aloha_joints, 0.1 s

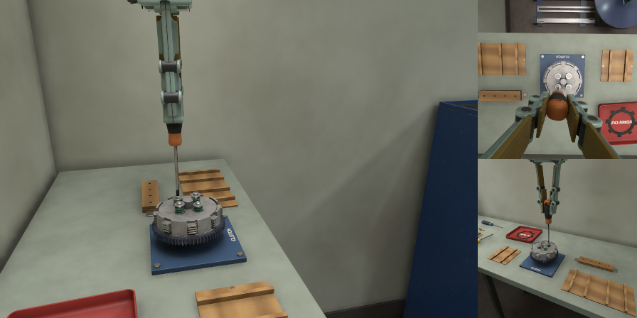R joints 1 34 96 0 50 146, 822 -20 269, 0 0 -100, -53 85 0, 31. Torso joints 153. Base. Camera 429 524 395, 42 -85 -32, -90 -44 0
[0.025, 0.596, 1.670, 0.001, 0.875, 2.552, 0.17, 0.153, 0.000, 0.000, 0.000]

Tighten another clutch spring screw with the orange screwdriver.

[0.025, 0.595, 1.674, 0.000, 0.871, 2.861, 0.12, 0.153, 0.000, 0.000, 0.000]
